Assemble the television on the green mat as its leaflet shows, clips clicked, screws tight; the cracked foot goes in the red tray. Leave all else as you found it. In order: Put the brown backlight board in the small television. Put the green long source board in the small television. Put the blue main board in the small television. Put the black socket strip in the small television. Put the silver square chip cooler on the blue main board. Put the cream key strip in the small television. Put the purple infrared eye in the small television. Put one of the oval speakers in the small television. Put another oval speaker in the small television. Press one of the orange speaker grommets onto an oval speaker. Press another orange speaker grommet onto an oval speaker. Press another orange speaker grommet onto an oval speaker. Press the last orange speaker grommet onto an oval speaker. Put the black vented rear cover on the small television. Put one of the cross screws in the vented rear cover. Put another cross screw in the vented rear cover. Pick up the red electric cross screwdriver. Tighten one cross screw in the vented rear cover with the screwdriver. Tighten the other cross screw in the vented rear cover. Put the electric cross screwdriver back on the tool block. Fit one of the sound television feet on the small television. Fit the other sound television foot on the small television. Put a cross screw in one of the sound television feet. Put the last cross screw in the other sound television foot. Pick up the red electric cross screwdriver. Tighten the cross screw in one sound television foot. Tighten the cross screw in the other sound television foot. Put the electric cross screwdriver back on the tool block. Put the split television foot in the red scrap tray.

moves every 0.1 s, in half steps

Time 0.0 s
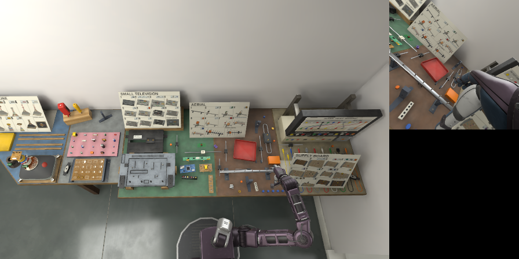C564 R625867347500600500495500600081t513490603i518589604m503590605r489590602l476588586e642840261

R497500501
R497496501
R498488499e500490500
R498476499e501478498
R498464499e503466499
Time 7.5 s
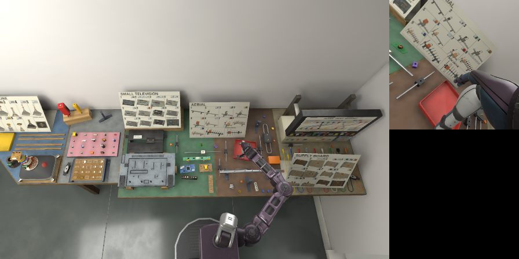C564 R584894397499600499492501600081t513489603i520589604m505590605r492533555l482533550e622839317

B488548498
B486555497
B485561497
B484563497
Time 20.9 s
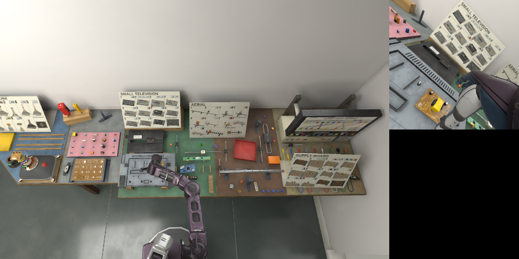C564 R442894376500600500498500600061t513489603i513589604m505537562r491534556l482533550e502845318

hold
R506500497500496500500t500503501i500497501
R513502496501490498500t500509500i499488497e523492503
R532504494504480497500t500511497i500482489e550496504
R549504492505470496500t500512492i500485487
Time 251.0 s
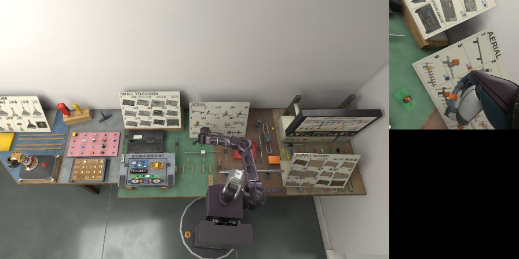C564 R525898428532594506481500598003t515526591i515548592m506537554r492536548l482534544e579838381

R500500496 B498501500
B493506501
R499498497 B485512502
B476518504
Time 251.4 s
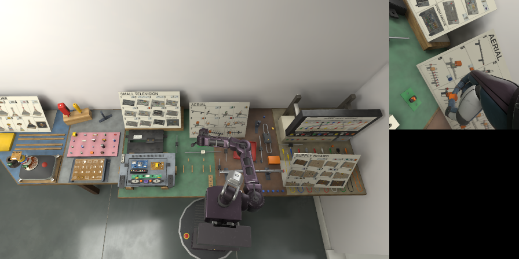C564 R522898424532595506481500598003t515526591i515548592m506537554r492536548l482534544e576838378

R494496495 B468524505
B461529506
B456534506
B452537507
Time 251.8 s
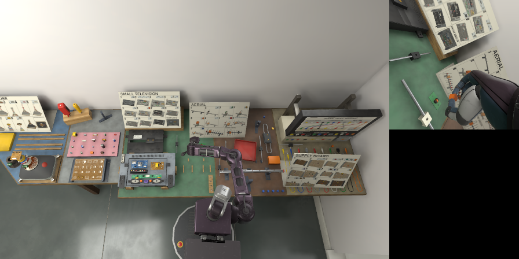C564 R505898407532595507479500598003t515526591i515548592m506537554r492536548l482534544e562838364

B448540507
B445541508
B444542508
B445541508
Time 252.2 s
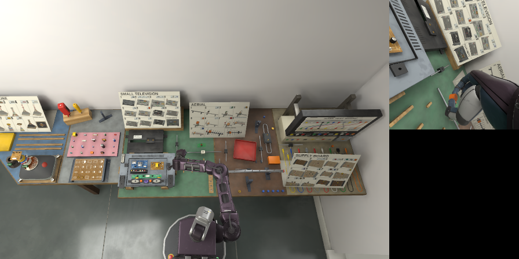C564 R486898387532594508477500597003t515526591i515548592m506537554r492536548l482534544e541838342

B447540508
B449539508
B454535507
B459531506
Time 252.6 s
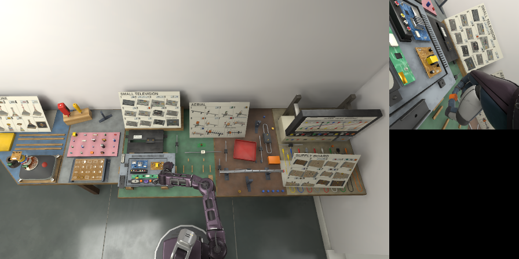C564 R466898365532594508475500597003t515526591i515548592m506537554r492536548l482534544e522838322

B467526505
B473521504
B481514502
B490508501
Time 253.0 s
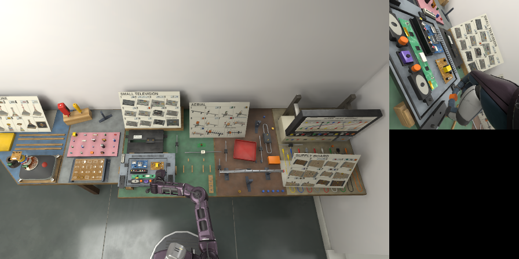C564 R455898352532594509474500596003t515526591i515548592m506537554r492536548l482534544e512838310

hold
hold
hold
hold
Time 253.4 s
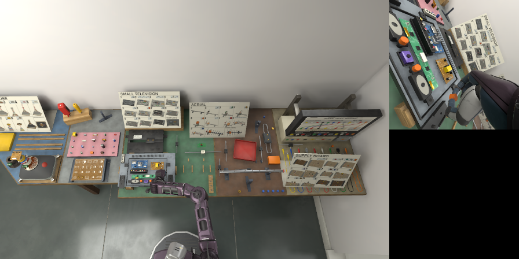C564 R455898353532595508474500596003t515526591i515548592m506537554r492536548l482534544e511838310

hold
hold
hold
R498500495498500504500
R496500491495500504500e502494501
